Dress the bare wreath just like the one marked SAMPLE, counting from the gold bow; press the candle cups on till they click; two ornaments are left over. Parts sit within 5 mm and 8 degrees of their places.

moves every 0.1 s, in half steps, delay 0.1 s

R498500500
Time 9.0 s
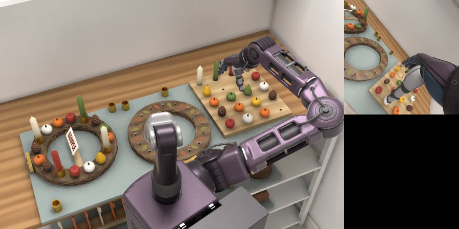C546 R540733516500600500440500580081t513490603i518589604m503590605r489590602l476588586e589699442

R498494500
R496480499e500484500
R496464499e500466502
R496452499e500456502
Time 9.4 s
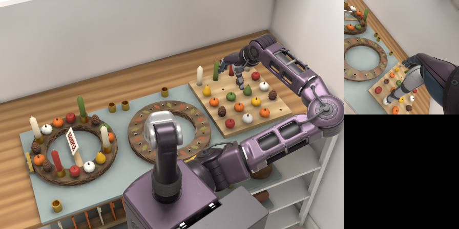C546 R540730516500600500440500580081t513490603i518589604m503590605r489590602l476588586e589698442

R496450499e500456502
R498450500e500458502
R498456500e500458500
R498460500e502460500
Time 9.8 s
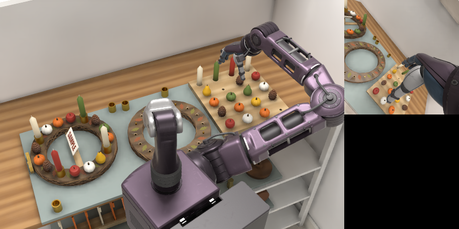C546 R540720516500600500440500580081t513490603i518589604m503590605r489590602l476588586e589688442

R496466499e502460500
R496478499e502470500
hold
hold
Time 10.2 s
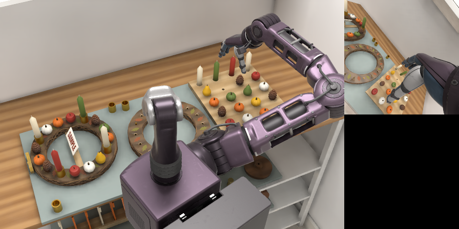C546 R540715516500600500440500580081t513490603i518589604m503590605r489590602l476588586e589680442

hold
hold
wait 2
Ri501500500r500491501l500498501
Rm501500500r500464495l502480506
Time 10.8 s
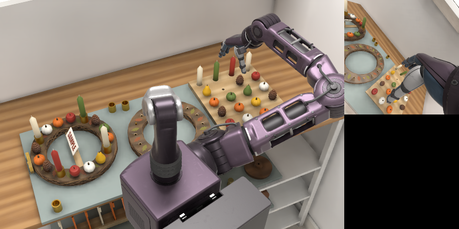C546 R540715516500600500440500580081t513490603i518589604m503590605r489590602l476588586e589680442

Ri502500500m502500500r502446473l505455497
Rr502456456l506448473
Rl504466460
hold
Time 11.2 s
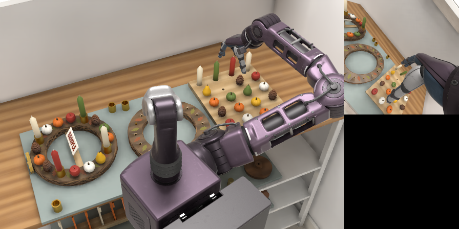C546 R540715516500600500440500580081t513490603i520589604m505590605r491534569l481536574e589680442

Rl500500487
Rr500500498l501500498
R498500502r500500498l500500498
R495504505505496497500
R490510512511488494500r500500498l500500499
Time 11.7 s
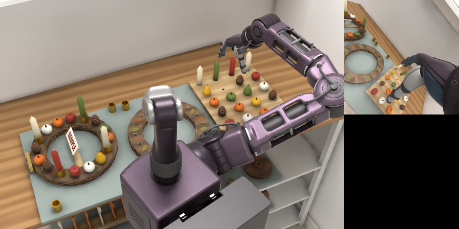C546 R540715516500600500440500580081t513489603i520589604m505590605r491533558l482532552e589680442

R484516522518478491500l500500499
R476522530524470488500
R465528539533462484500r500500499
R452532542544454479500
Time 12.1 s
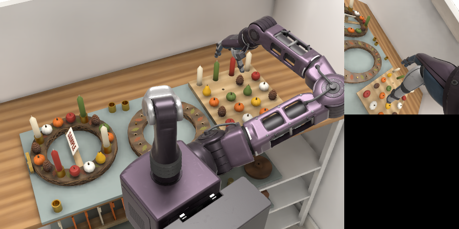C546 R538718521505599512430495571081t513489603i520589604m505590605r491533557l482532550e590683445

R437530546555444477500e501550543
R419524547563436475500r500501499e495558554
R395514544574428472500e487556561
R374502535586422470500e481558564
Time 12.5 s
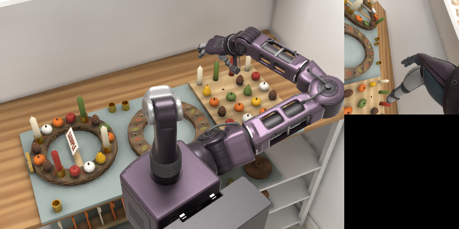C546 R526723531507587549407487536081t513489603i520589604m505590605r491533556l482532550e589693454

R362492524597422470500e477556563
R367482517602430473500e471552562
R373478506606436476500
R371472485612436477500
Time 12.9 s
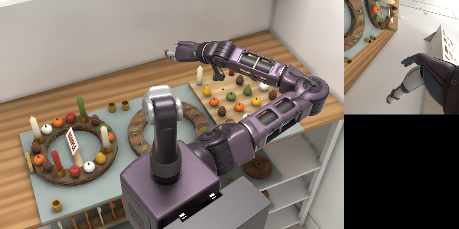C546 R499721538482540590402503479081t513489603i520589604m505590605r491534555l482532550e584704467

R359466459613436483500
R343446432610436497500
R335424408604436508500
R332410379603434514500
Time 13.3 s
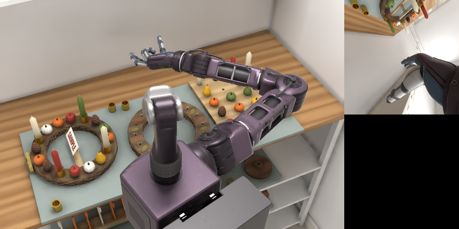C546 R470711531443473578420540455081t513489603i520589604m505590605r491534555l482532550e573713480

R338412348605434514500e383500577
R351430320607432513500e370490569
R372454303610432511500
R394480293616432510500
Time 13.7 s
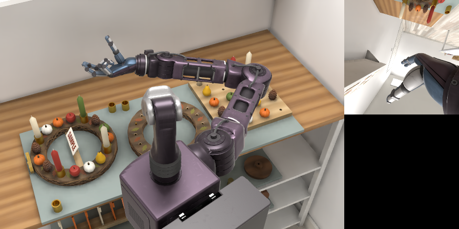C546 R437693499428432508435564460081t513489603i520589604m505590605r491534555l482532550e550715495

R416508296618434509500e365442527
R434536308619436507500e368428511
R448560333619440505500e375420496
R461578361619442505500e382410479
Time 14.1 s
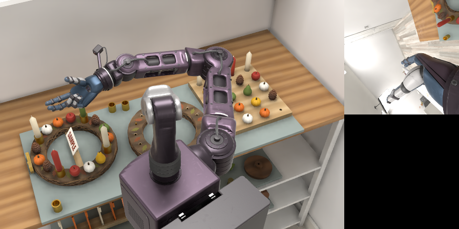C546 R420694455449455426441580493081t513489603i520589604m505590605r491534555l482532550e522703501

R470586395619448505500e390412467
R474588428615454504500e402412454
R477582459609460503500e412418446
R476572484605464502500
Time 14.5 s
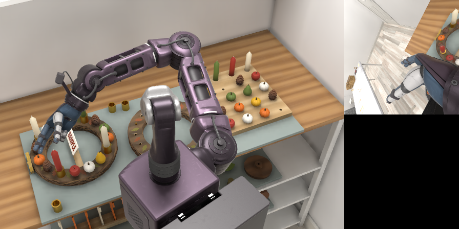C546 R415714432484529406432566532081t513489603i520589604m505590605r491534555l482532550e500686495

R473558501597468505500
R473544514590472506500
R472530519580476506500e450452438
R474516522572480505500e457462444
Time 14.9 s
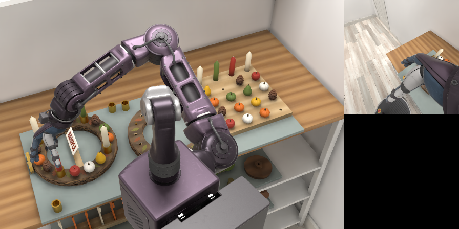C546 R411729433501583445420533549081t513489603i520589604m505590605r491534555l482532550e486671482

R476508522562484505500
R478502519550486505500
R481498513540490505500
R488496508528494503500
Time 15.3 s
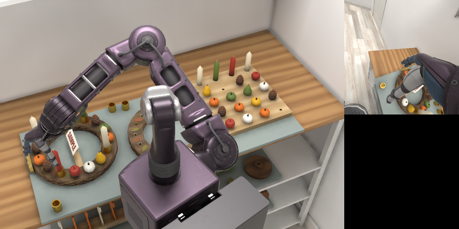C546 R405732439502599487412508548081t513489603i520589604m505590605r491534555l482532550e478665471

R493496503516496503500
R498498502506498501500
hold
hold
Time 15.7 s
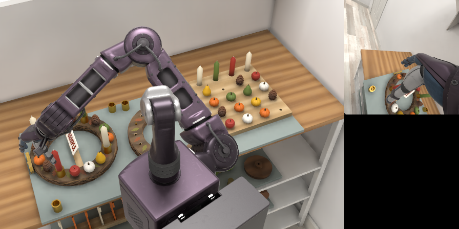C546 R404731441500600500411500545081t513489603i520589604m505590605r491534555l482532550e477662467

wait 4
R501500496
hold
hold
hold
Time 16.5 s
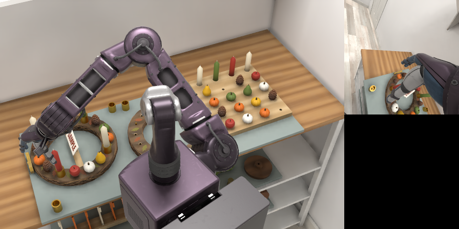C546 R404731441500600500411500545081t513489603i520589604m505590605r491534555l482532550e477663467

R498516498t500511501i500485501m500488500e492520511
R498538498e484542524
R498566498t500513501i500487500m500488500e473572538
R500586500t500512500i500490500m500488500e468596545
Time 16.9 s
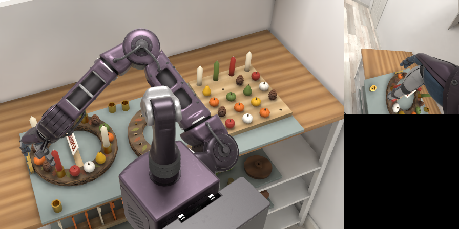C546 R404735440500600500411500545069t513498605i520577606m505581605r491534555l482532550e475667469

R500600498t500512500i500489500m500488500e468618545
R500604498t500511500i500495500m500489500e473626538
R501606496t500504500i500496500m500495500e479622527
R500606498t500503500i500498500m500497500e488618520
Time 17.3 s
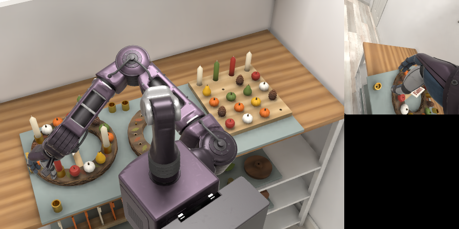C546 R404754441500600500411500545043t513511605i520565605m505567605r491534555l482532550e469689478

R500602498t500502500i500497500m500498500e490610508
R500594498t501513498i499492499m500493498r500500498l501501499
R500574498t500504499i500497499m500497499r500499500l501500500e498572498
R501554496t500499500i500502500m500501500r500500501e502560498
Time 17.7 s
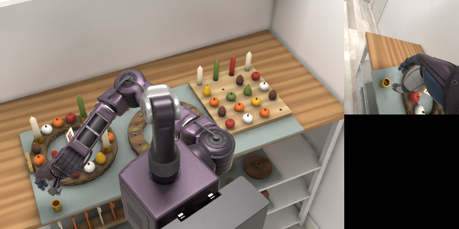C546 R404775441500600500411500545034t513516604i520562605m505563605r491534555l482533550e466710480

R502534498r500500501l500500501e506542501
R502520498
R500510498i500501500
hold
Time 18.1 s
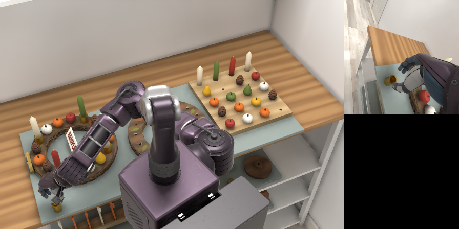C546 R404783441500600500411500545035t513516604i520564605m505563605r492534555l482533550e467719480

hold
hold
hold
R500514498e504520501
R498528498e503532496
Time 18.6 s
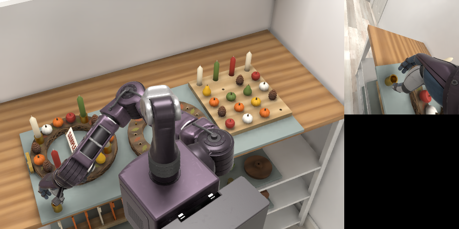C546 R404784440500600500411500545036t513515604i520564605m505564605r492534555l482533550e467719480

R500534500e505534497
R500530498e507532497
R500526498e507532497
R500518498e503520496
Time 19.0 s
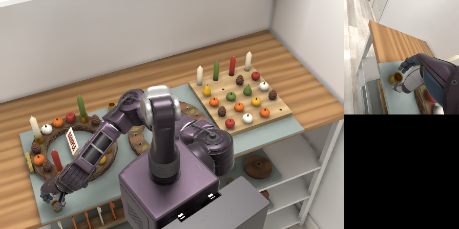C546 R404790440500600500411500545036t513515604i520564605m505564605r492534555l482533550e468726479

hold
hold
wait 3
R500500500t500505500i500490500m500495500
hold
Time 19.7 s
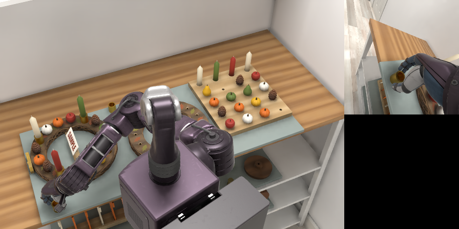C546 R404792440500600500411500545036t513515604i520564605m505563605r492534555l482533550e468729479

Rt500505500i500495500
Rt500504500i500497500m500495500
Rt500499500i500499500
Rt500501500m500501500
